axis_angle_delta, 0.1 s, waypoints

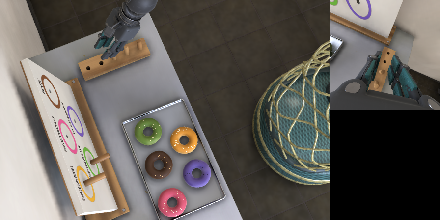R 841 -318 138, 56 12 -82, 22 -98 0, 28. Camera 843 234 1428, -8 -24 -97, -95 32 0

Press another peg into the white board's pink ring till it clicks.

position: -0.3 -0.5 -0.6; rotation: 0.28 0.40 -0.87 1.0
